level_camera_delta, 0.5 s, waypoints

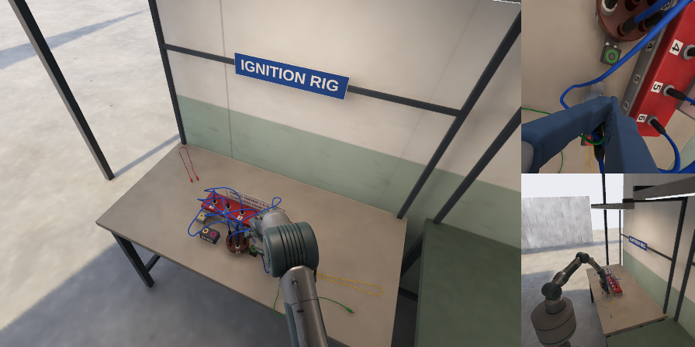R 54 1069 611, 14 97 19, 41 -23 88, 0. Base. Camera 1179, 1 71 70, 100 -2 0

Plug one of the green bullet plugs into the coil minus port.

R500504503502498504500 B500500499
